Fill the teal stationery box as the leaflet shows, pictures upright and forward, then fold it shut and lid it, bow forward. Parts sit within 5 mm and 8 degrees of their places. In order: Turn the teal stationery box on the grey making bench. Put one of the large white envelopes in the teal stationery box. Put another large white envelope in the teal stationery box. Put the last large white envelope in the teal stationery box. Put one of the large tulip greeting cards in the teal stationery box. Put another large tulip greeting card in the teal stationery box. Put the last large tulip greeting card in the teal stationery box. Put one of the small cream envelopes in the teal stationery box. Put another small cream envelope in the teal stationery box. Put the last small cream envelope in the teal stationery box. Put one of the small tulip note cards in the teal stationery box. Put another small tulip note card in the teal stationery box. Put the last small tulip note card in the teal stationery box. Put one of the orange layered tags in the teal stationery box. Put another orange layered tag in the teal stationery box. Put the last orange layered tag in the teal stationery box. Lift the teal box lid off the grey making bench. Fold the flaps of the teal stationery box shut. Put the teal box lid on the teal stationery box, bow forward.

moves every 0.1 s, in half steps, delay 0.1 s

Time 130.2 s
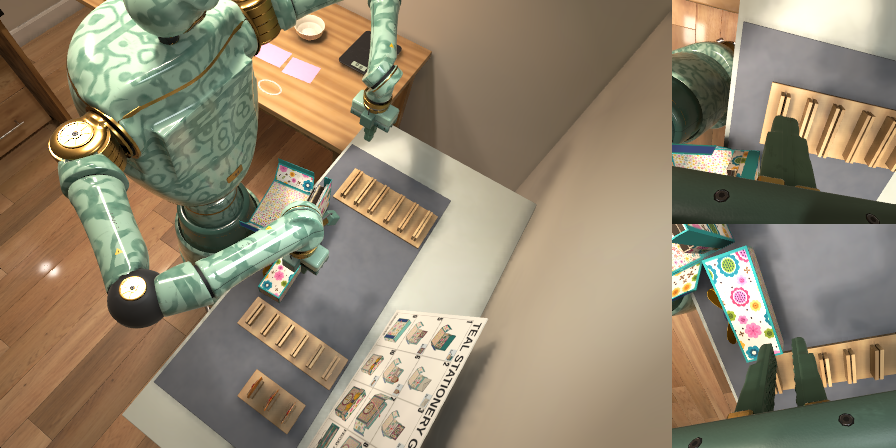C563 R493726332497600503584504446020e430663297 L537723430500600500583500445000e532652501

R492504398
R494504398
R494504398498500500503
R494504398
R494504400
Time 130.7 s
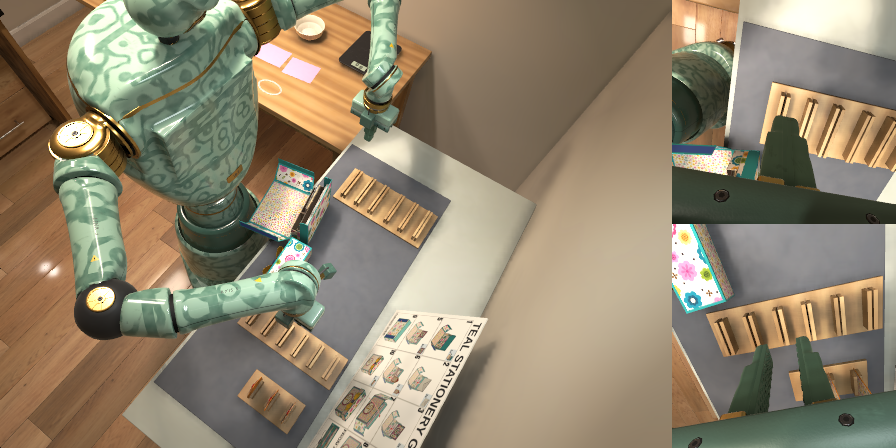C563 R492727303497600502584504446023e421663293 L537723430500600500583500445000e532652501

R494502400
R492504398498500500503
R492504398
R494504400
R496504408
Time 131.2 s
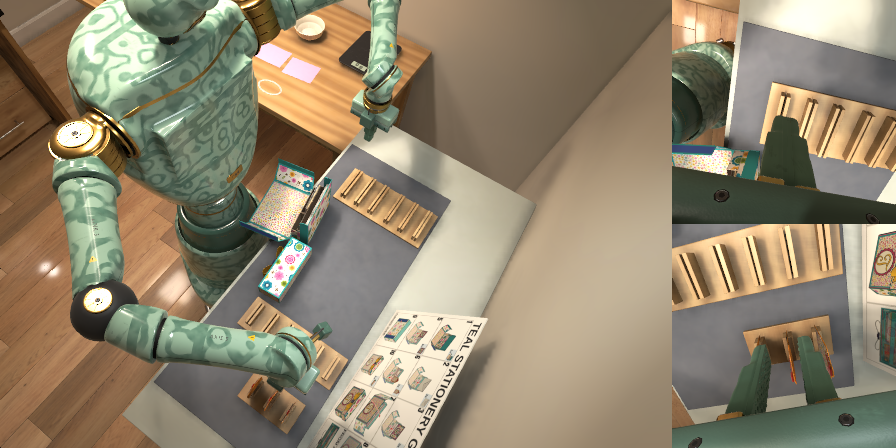C563 R490728275497600502584504446026e422663294 L537723430500600500583500445000e532652501

R495504420
R496502440
R499500464498500500503
R501500484
hold
